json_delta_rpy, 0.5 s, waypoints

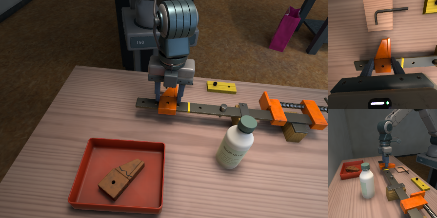R 636 -43 71, -1 -1 -100, 28 96 -1, 50. Camera 1030 -160 475, -65 18 -74, 20 98 5

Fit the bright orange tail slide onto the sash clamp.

{"arm": {"position": {"x": 8.9, "y": 28.0, "z": 0.6}, "rotation": {"roll": 0.2, "pitch": -0.1, "yaw": 0.0}, "grip": 0.40}}
